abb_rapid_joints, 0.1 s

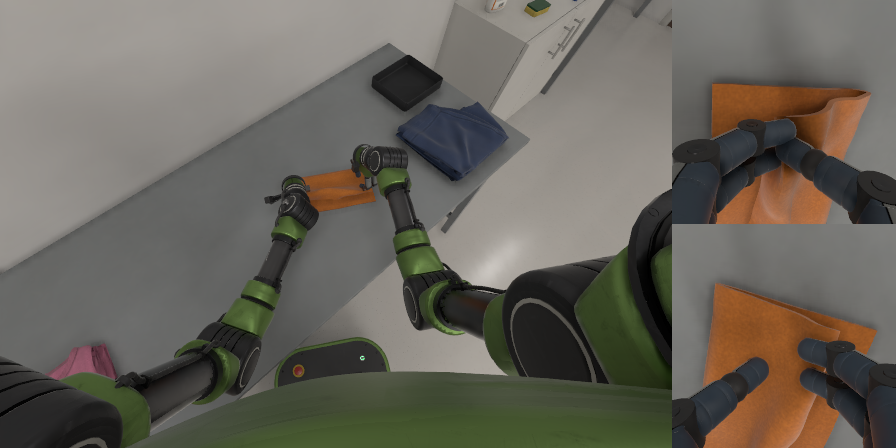R joints 0 12 82 19 -48 150, 640 -195 53, 16 0 -99, -91 -38 -15, 20, tips 0 -19 146, 12 18 147, -12 18 147. L joints -29 9 78 -49 -38 -121, 615 15 41, 40 0 -92, 92 6 40, 0, tips 0 3 140, 12 -1 142, -12 -7 145. Torso joints 698. Base. Camera 95 -12 883, 43 -8 -90, -18 -98 0
T_ROB_R: MoveAbsJ [0.1,11.6,82.0,19.2,-47.8,149.6], vmax, fine, tool0;
T_ROB_R: g_MoveTo 20.0;
T_ROB_R: Set_thumb [0.0,-19.2,145.5];
T_ROB_R: Set_index [11.5,17.8,146.9];
T_ROB_R: Set_middle [-11.5,17.9,147.2];
T_ROB_L: MoveAbsJ [-28.8,8.6,78.4,-48.7,-37.9,-121.2], vmax, fine, tool0;
T_ROB_L: g_MoveTo 0.0;
T_ROB_L: Set_thumb [0.0,3.3,140.1];
T_ROB_L: Set_index [11.5,-1.0,142.3];
T_ROB_L: Set_middle [-11.5,-7.2,144.9];
Set_torso [698.0];
Set_base [0.0,0.0,0.0];

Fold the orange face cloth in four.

T_ROB_R: MoveAbsJ [-0.8,16.1,77.2,14.1,-52.2,157.3], vmax, fine, tool0;
T_ROB_R: g_MoveTo 33.4;
T_ROB_R: Set_thumb [0.0,-28.2,145.5];
T_ROB_R: Set_index [11.5,27.8,146.9];
T_ROB_R: Set_middle [-11.5,26.9,147.2];
T_ROB_L: Set_thumb [0.0,-12.1,131.1];
T_ROB_L: Set_index [11.5,9.9,136.3];
T_ROB_L: Set_middle [-11.5,10.0,136.6];
Set_base [0.0,0.1,0.0];
